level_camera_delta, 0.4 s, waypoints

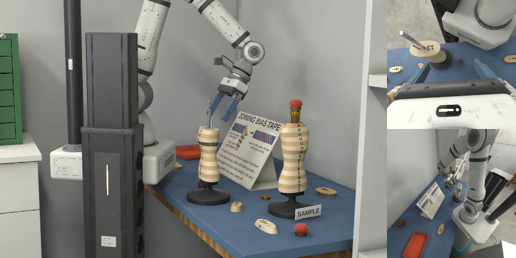R 78 245 1739, -49 85 -18, -35 0 94, 110. Base. Camera 495, 0 17 99, 100 -1 0

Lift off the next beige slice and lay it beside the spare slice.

R475491416499499501500 B500500500
